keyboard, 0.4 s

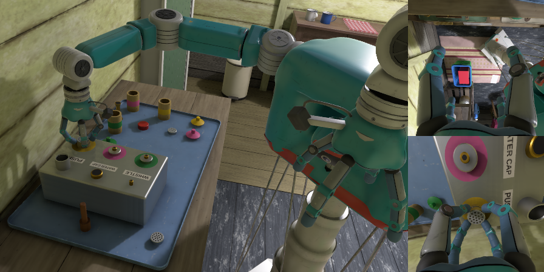R -263 553 734, 2 100 0, -92 2 -38, 32, tips 0 -22 123, 23 0 123, 0 23 123, -23 0 123. L 220 297 320, 0 100 0, -61 0 79, 126, tips 0 73 123, 73 0 123, 0 -73 123, -73 0 123. Base. Camera 679, 7 57 82, 99 -12 0

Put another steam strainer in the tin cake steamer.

R> d18 r27 s17 j1 z21 thumb 0 -9 1 index 9 0 1 middle 0 8 0 ring -9 0 1
